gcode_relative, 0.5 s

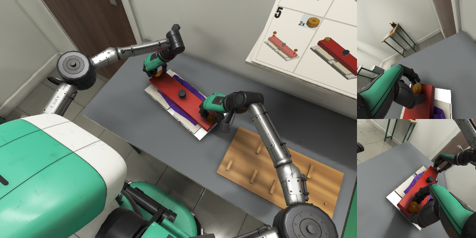R 537 -108 67, 0 0 -100, 6 100 0, 33, tips 15 23 125, 24 71 126, 6 71 125, -10 40 66, -22 39 60. L 618 198 68, -1 0 -100, 37 -93 0, 33, tips 15 -23 125, 24 -70 125, 7 -70 126, -10 -40 66, -21 -39 59. Base. Camera 205 -245 783, 33 31 -89, 52 -85 -10

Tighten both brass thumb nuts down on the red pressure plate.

T1 G91 G1 X-0.9 Y-0.3 Z0.6 A-0.1 B0.0 C0.6 S25.7
T1 M100 (thumb) -0.2 5.5 0.1
T1 M100 (index) 0.0 -6.0 0.0
T1 M100 (middle) 1.0 -4.1 0.0
T2 G91 G1 X0.0 Y0.2 Z0.6 A0.2 B-0.2 C0.7 S25.0
T2 M100 (thumb) -0.1 -5.9 0.0
T2 M100 (index) 0.1 4.4 -0.1
T2 M100 (middle) 0.0 4.9 0.0
